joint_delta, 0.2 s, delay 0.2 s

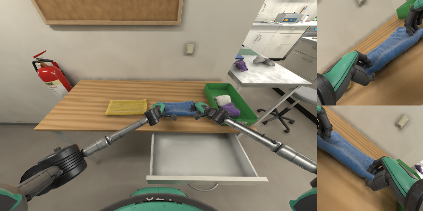R joints 30 53 -50 95 21 -29 48, 558 -233 840, 27 13 -95, 95 14 29, 24, tips 16 31 122, 21 68 124, 4 73 125, -12 70 122, -27 72 109. L joints 38 18 -63 86 -2 -51 63, 552 -28 840, 26 -15 -95, -95 15 -28, 23, tips 16 -32 122, 21 -68 124, 4 -72 124, -12 -70 121, -28 -72 109. Torso joints 325. Base. Head 0 43. Camera 105 0 1383, 70 0 -72, 0 -100 0

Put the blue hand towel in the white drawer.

R474488523494451525521482t501509499i500491499m500492499r500492500l499494500 L488496501491453524524501t500500501i499502501m500501501r500505500l500505500 B500500500
